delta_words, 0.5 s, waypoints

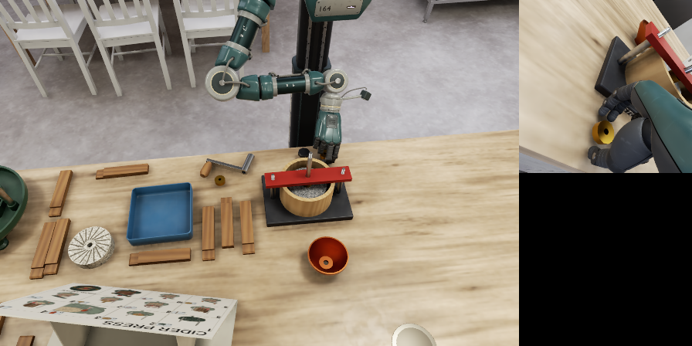R 186 885 754, -14 99 -4, 1 -4 -100, 43, tips 15 18 125, 23 76 125, 6 76 125, -10 40 66, -21 39 59. Base. Camera 903, -2 79 61, 100 3 0

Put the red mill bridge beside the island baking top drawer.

R up 31 close 1t500500500i500500499m500501500r500500500l500500500 B500500500
